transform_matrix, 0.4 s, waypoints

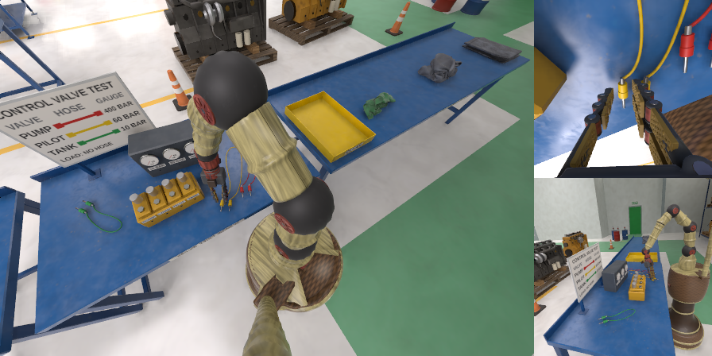R 409 38 41, -19 19 -96, -74 -68 1, 30. Base. Camera 22 142 823, 33 -37 -87, -74 -67 0
matrix: 0.649 -0.736 -0.194 0.409 -0.711 -0.677 0.190 0.038 -0.271 0.014 -0.963 0.041; gripper: 0.030
base: 0.000 0.000 0.000

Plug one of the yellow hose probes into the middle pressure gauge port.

matrix: 0.625 -0.759 -0.180 0.409 -0.732 -0.651 0.201 0.037 -0.269 0.006 -0.963 0.024
